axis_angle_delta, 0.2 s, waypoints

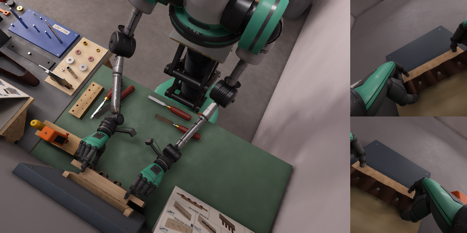R 733 -97 951, 96 17 -22, 22 0 98, 36, tips 15 11 124, 15 81 125, 6 44 74, -10 40 66, -22 39 60. L 732 84 951, 95 -21 -22, -22 0 -97, 36, tips 15 -11 124, 15 -80 125, 6 -44 74, -10 -40 67, -21 -39 60. Base. Camera 653 189 1732, -30 -13 -94, -49 87 4

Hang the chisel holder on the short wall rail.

right position: -0.2 0.0 1.2; rotation: 0.07 -1.00 0.00 2.9; gripper: 3.4; thumb: 0.0 0.2 0.0; index: 0.0 -0.1 0.1; middle: 0.0 0.0 0.0; ring: 0.0 0.0 0.0; little: 0.0 0.0 0.0
left position: -0.2 0.0 1.2; rotation: 0.00 -1.00 0.01 3.1; gripper: 3.4; thumb: 0.0 -0.3 0.0; index: 0.0 0.0 0.0; middle: 0.0 0.0 -0.1; ring: 0.0 0.0 0.0; little: 0.0 0.0 0.0
